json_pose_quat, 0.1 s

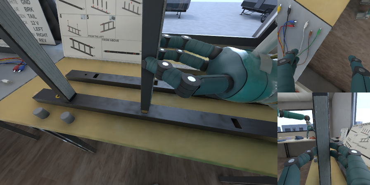R 307 -80 173, 48 87 11, 87 -49 -1, 27, tips 0 -23 145, 12 21 146, -12 21 146. L 428 478 162, 21 6 -98, -97 -9 -21, 126, tips 0 75 145, 12 -74 147, -12 -74 147. Base. Head -15 48. Camera 184 -20 241, 65 -17 -74, -26 -97 0
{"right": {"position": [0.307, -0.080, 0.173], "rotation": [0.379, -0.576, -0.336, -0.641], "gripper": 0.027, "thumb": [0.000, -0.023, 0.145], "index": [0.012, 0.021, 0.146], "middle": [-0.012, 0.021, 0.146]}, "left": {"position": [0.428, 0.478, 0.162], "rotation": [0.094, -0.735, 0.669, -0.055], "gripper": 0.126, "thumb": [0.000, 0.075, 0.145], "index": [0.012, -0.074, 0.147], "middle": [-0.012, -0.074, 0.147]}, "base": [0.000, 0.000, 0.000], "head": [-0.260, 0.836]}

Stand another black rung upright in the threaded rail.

{"right": {"position": [0.307, -0.081, 0.167], "gripper": 0.012, "thumb": [0.000, 0.009, 0.128], "index": [0.012, -0.005, 0.135], "middle": [-0.012, -0.006, 0.135]}, "left": {"position": [0.427, 0.479, 0.162]}}
